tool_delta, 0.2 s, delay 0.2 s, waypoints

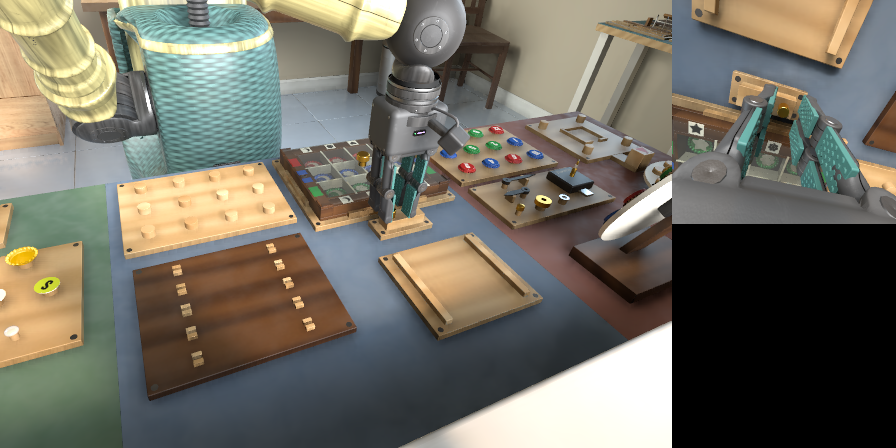R 104 338 499, 0 100 0, -91 0 -42, 26. Camera 381, 4 61 79, 100 -7 0

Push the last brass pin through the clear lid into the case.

R500500507499500500499
